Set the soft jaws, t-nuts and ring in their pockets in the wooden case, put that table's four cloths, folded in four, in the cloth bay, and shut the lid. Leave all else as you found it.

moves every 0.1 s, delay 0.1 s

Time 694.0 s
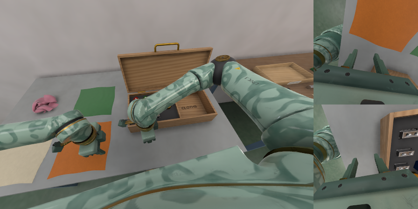C554 R487625294500600500476500597049e551557324 L437625282499600499476501597049e371556257 E486554

B504524495
R497500499500500500500 B506534493
B508542491
B509549490
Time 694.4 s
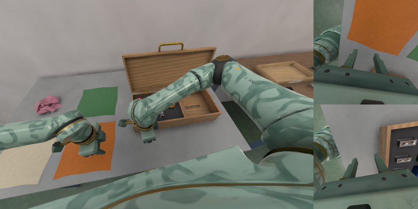C554 R487625294500600500476500597049e550557324 L437625283499600499476500597049e369556258 E486554

B509554489
B510558488
B511559488
B511559488
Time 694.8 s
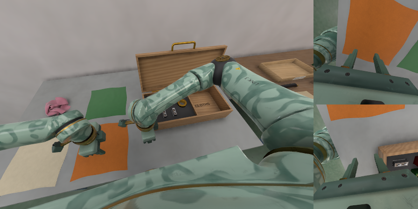C554 R487625294500600500476500597049e550557324 L437625283499600499476500597049e369556258 E486554

B510557488
B509552489
B508546491
B507539492
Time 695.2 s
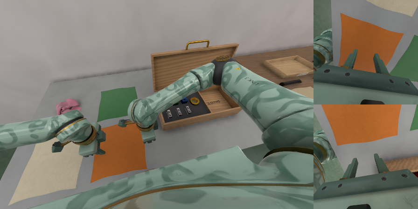C554 R487625294500600500476500597049e553557324 L437625283500600499476501597049e372556257 E486554

B505529494
B504519496
hold
hold
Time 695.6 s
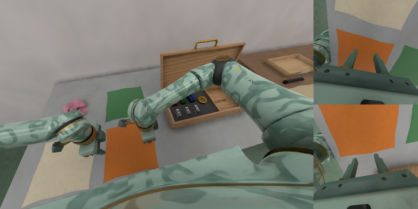C554 R487625294500600500476500597049e553557324 L438625283500600499476501597049e373556257 E486554

hold
hold
L499500500
hold
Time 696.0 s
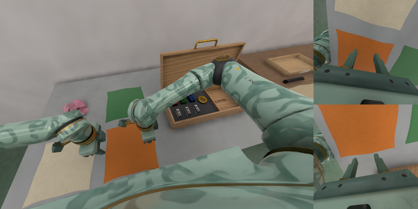C554 R487625294500600500476500597049e552557324 L437625282499600499476501597049e372556257 E486554

hold
hold
hold
hold
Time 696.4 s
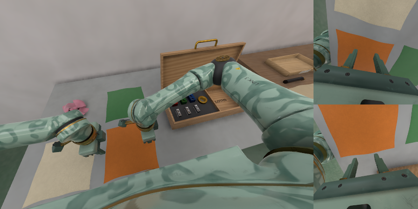C554 R487625294500600500476500597049e552557324 L437625283499600499476501597049e372556257 E486554

E507500
E525500
E548500
E559500
E549500
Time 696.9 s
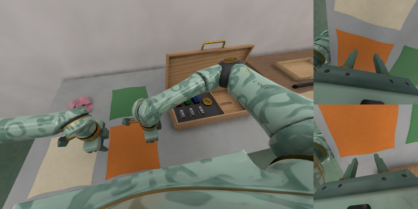C554 R494625295500600500487500599049e562557317 L443625289499600499487501599049e376556271 E492554

hold
hold
hold
hold
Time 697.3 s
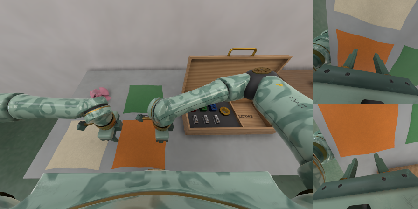C554 R502625295500600500501500600049e573557308 L451625296499600499501501600049e382556287 E500554

hold
hold
R500508499 L500508499
R500517499 L500517499
R500525499 L499525499
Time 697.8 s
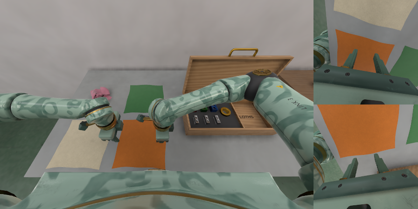C554 R503629295500600500501500600049e573559307 L451629296499600499501501600049e382557287 E500554

R499528500 L499528498
R499530499 L499530498
R499529499 L499530498501500499500
R500528499 L499529498
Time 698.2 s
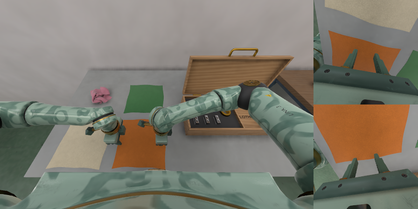C554 R502640294500600500501500600049e572566305 L451640295499600499501501600049e383562287 E500554

R500525499 L499525498
R500518499 L500518499
R500511500 L500511500
R500507500 L500507500
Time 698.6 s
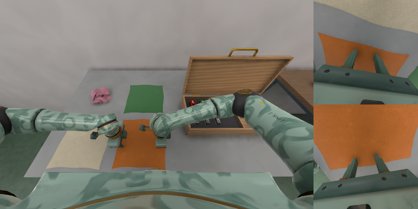C554 R502649294500600500501500600049e571573302 L451649295500600500501500600049e384568285 E500554

R500505500 L500505500
R500503500500500500497 L500504499
hold
R500503500500500500490
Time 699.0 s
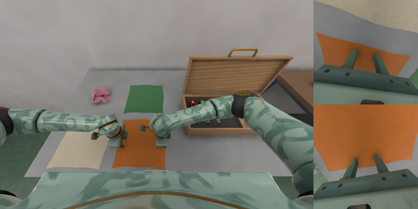C554 R502650295500600500501500600047e571574302 L451650295500600500501500600049e385569285 E500554

hold
R500503500500500500509
hold
hold
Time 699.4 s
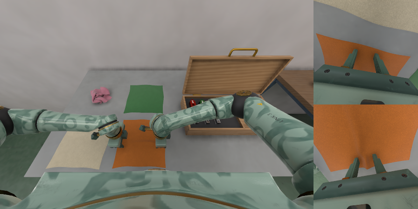C554 R502650295500600500501500600047e571574302 L451650295500600500501500600048e385568285 E500554

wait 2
R500504500500500500493 L500504500500500500491
R500504500500500500490 L500505500500500500490
L500505500500500500495
R501504500500500500497
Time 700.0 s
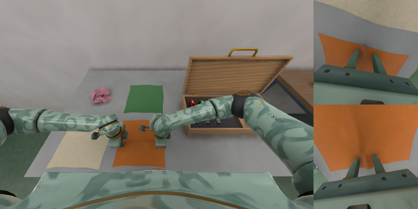C554 R502650295500600500501500600038e571574302 L451650296499600500501500600036e385569286 E500554

L499505500
R501504500500500500493 L499505500500500499493
hold
R500504500500500500494 L499505500500500500494
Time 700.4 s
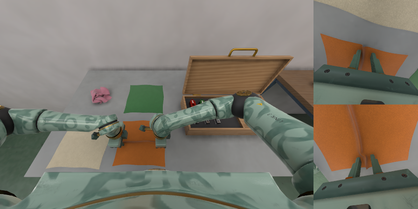C554 R502650295500600500501500600029e571574302 L451650295500600500501500600029e385569285 E500554

hold
R501504500500500500494 L499505500500500500493
hold
R501504500500500500493 L499505500500500500493
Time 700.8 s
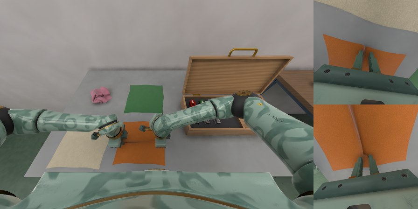C554 R502650295500600500501500600018e571574302 L451650295500600500501500600018e385569285 E500554

hold
R501504501500500500494 L499505500500500500494
R501504501500500499494 L499505500500500499494
hold
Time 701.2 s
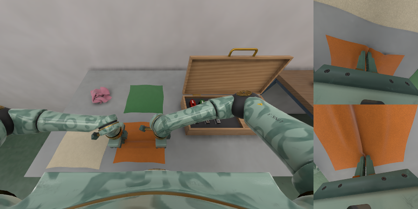C554 R502650295499600500500500600005e571574302 L451650295500600500502500600006e385569285 E500554

hold
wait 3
R501504501500501500500
hold
hold
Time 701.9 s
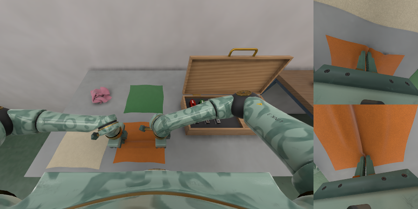C554 R502650295500600500501500600005e571574302 L451650295500600500502500600005e384569285 E500554

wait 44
R501500500 L499501501
R501495500 L499495500
R500487499 L499487500500499500495
R500479499500500500495 L500479499
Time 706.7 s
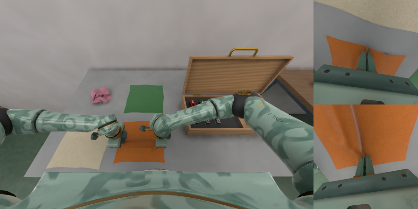C554 R502649294500600500501500600003e572572302 L451649295500600500501500600003e384567284 E500554

R501475498 L501475498
R501473498 L501473498
R501473499 L500473499
R500472499 L499473499
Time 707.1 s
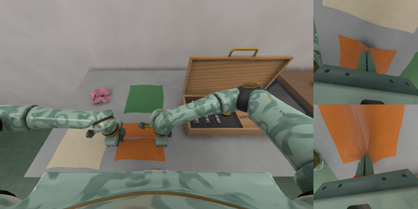C554 R502638294500600500501500600002e572565305 L451638294500600500501500600002e382562285 E500554

R500473498e500483505 L500473498
R501473498e500483505 L500473498
R501475499e500482505 L500475498
R500478499e499484504 L500478499
